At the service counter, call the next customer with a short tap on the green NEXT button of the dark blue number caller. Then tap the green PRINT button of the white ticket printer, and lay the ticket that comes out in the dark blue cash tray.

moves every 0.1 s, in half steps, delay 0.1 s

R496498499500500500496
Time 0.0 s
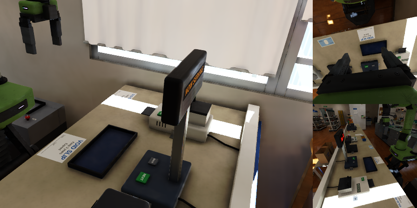C528 R422559438500600500537500593094e359499456

R502502496500504498500
R513508492503510494487
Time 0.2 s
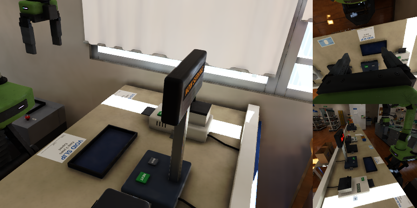C528 R422559438500600500538500593094e360499456

R526518485503518492500
R537528477505524489478
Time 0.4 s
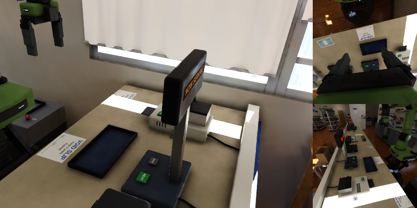C528 R424560437502600501541498591089e360499455

R546534474506530485500
R550538470508534483490
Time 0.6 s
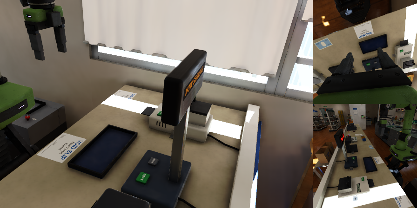C528 R429564435506600502549495587072e363500454

R552538472506534483500
R554538471506534483490
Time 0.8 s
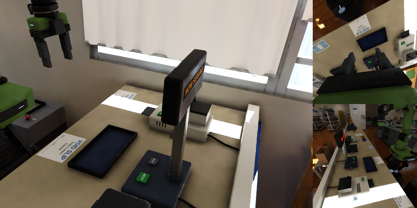C528 R434568432512599504559489580062e366501452

R554538471506534483500
R552538468508534483490
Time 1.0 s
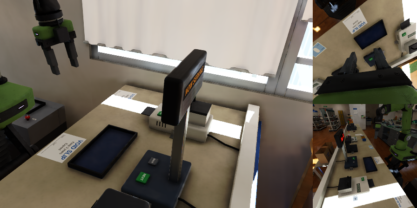C528 R442573428520598504570483570052e371503449

R552538468506536483500
R552536468506536483491
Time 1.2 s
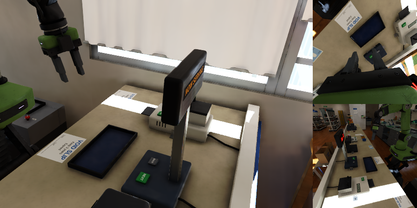C528 R446576426525597504575478562042e373503448

R552536468507534481500
R554536469507534481490
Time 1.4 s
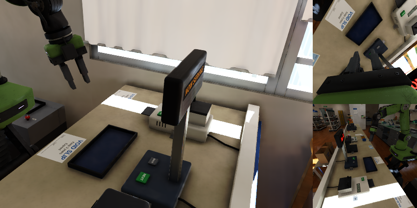C528 R451580423531595503581473552033e376505446

R552538468506536483500
R552538468506536483492
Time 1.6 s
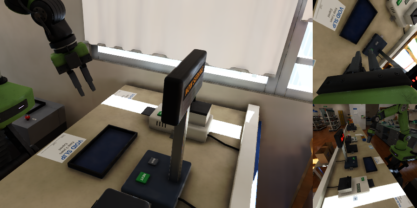C528 R459586419538592500586465538023e381508443

R555540467506534483500
R557544467506534483494
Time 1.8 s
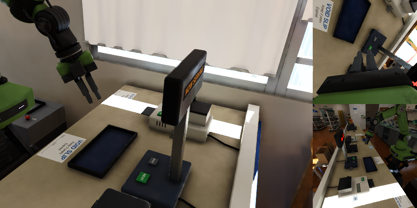C528 R463589416542591498587460529015e383510442

R559550463506534483500
R561554462506534483500
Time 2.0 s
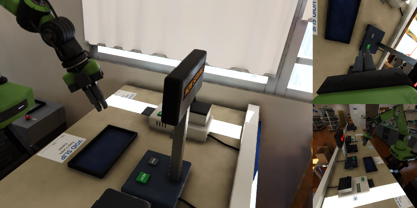C528 R471595412548588494587453514008e389515439

R564562460506536483500
R566568458506536483492
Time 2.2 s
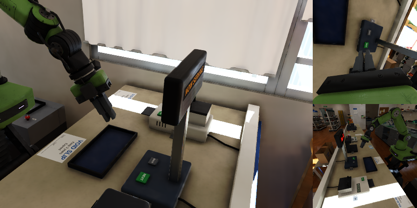C528 R478602408552585490586448502008e395520436

R566574458504534482500
R566576458504530484500
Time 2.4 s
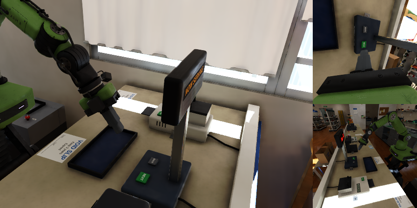C528 R485610403555582485582444490000e401527434

R563576462504528484500
R559574461504526486500
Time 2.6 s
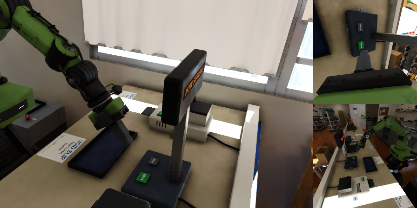C528 R490616400557580482579441484000e404532433

R548564468504520488500
R535548478503514492500
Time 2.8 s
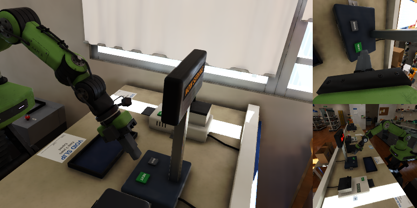C528 R496624396558578478574438476000e409541431

R520526486501508494500
R507508495498504498500
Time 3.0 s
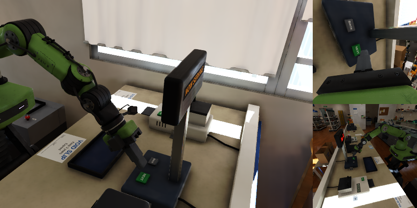C528 R500629394559577477572436471000e413550429

hold
hold
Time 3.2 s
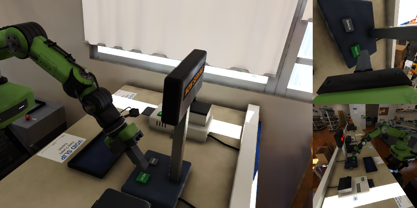C528 R500629394559577476571436471000e413550430

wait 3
R496494498
hold
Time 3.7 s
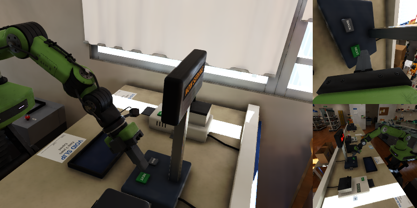C528 R500629394559577476571436471000e413550430

hold
hold
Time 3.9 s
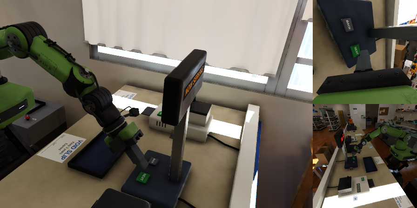C528 R500629394559577476571436471000e413550430

R498510502
R498522502
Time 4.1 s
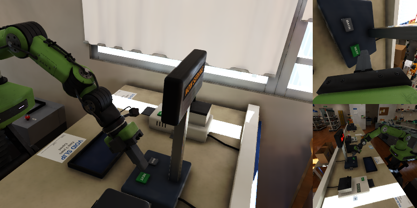C528 R500629394559577476571436471000e413550430

R498530500
R498532500500500498500
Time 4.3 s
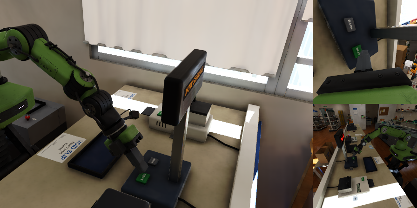C528 R500633394559577476571436471000e414553429

R496532499
R498522500
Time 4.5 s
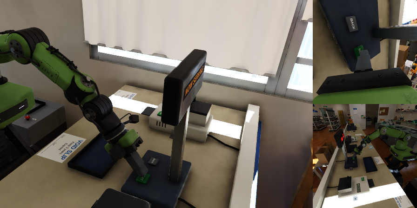C528 R500636394560577476571436471000e414554429

R498494500
R498464502
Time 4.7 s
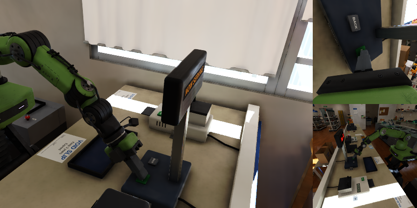C528 R500638394560576476571436471000e415556429

R500434512
R502416529500496500500
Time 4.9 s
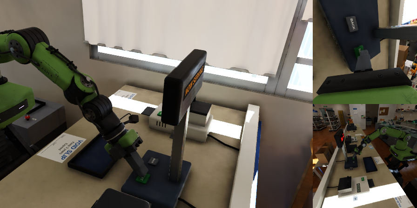C528 R500631395560576476571435471000e413551430

R508422560500492498500
R511444586500490498500e497456552
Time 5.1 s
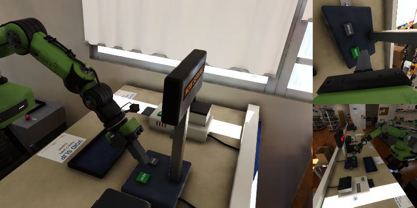C528 R501624398560576477571435473000e413548431

R516470607501488496500
R518486613499488496500
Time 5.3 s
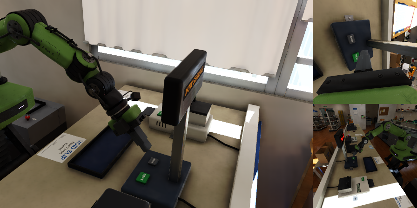C528 R502620408562576479572435475000e412543436

R515496615499488496500
R516498613498488498500
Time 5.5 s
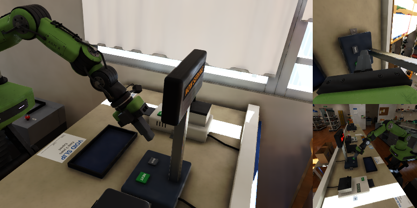C528 R504619420564575482571433479000e413540442

R516496611500488498500
R516496613501488496500
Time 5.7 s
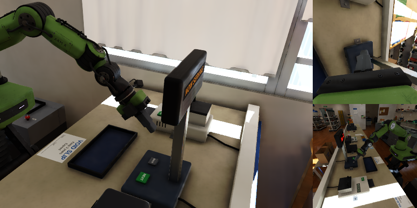C528 R507619434566574485572433483000e414540450

R516496611499486496500
R516498613499486496500
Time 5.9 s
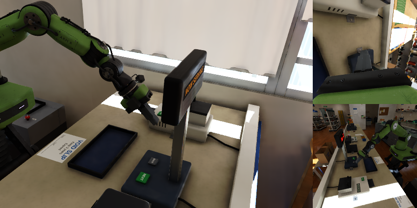C528 R508619443567573487572432485000e414540453

R516496613499488496500
R516500613501488496500
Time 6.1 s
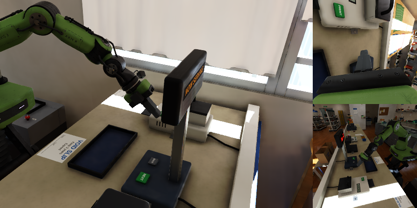C528 R510619455569572490571431489000e415541458

R514504607501490496500
R512512596500492498500
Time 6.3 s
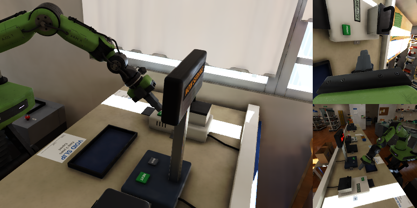C528 R512619467570571493571430492000e416543464

R509516574500494498500
R506518549
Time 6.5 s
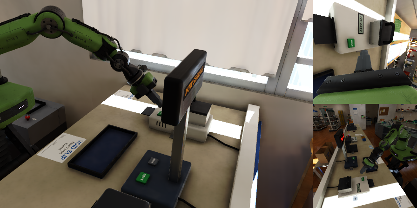C528 R514621477570571495571430494000e416546469

R501510522
hold
